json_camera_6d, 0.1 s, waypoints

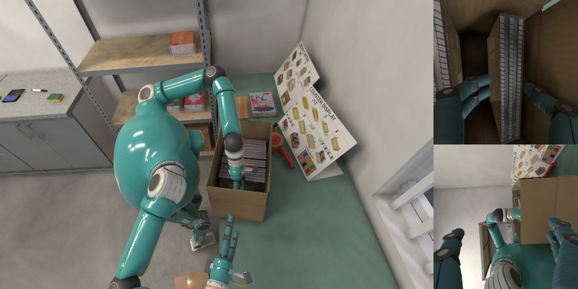R 46 251 661, 28 -77 58, 8 62 78, 126, tips 0 -75 146, 12 74 146, -12 74 147. L 95 204 915, 13 90 42, -24 45 -86, 49, tips 0 36 146, 12 -30 146, -12 -31 147. Base. Camera 1015, -9 -63 -78
{"right": {"position": [0.046, 0.251, 0.661], "rotation": [0.958, 0.165, -0.236, 0.085, 0.622, 0.778], "gripper": 0.126, "thumb": [0.000, -0.075, 0.146], "index": [0.012, 0.074, 0.146], "middle": [-0.012, 0.074, 0.147]}, "left": {"position": [0.095, 0.204, 0.915], "rotation": [0.961, -0.014, -0.276, -0.241, 0.445, -0.862], "gripper": 0.049, "thumb": [0.000, 0.036, 0.146], "index": [0.012, -0.030, 0.146], "middle": [-0.012, -0.031, 0.147]}, "base": [0.000, 0.000, 0.000]}

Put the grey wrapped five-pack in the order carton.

{"right": {"position": [0.046, 0.251, 0.661], "rotation": [0.955, 0.171, -0.242, 0.086, 0.622, 0.778], "gripper": 0.126, "thumb": [0.000, -0.075, 0.146], "index": [0.012, 0.074, 0.147], "middle": [-0.012, 0.074, 0.147]}, "left": {"position": [0.095, 0.201, 0.911], "rotation": [0.961, -0.014, -0.277, -0.242, 0.446, -0.862], "gripper": 0.049, "thumb": [0.000, 0.035, 0.146], "index": [0.012, -0.030, 0.146], "middle": [-0.012, -0.032, 0.146]}, "base": [0.000, 0.000, -0.001]}
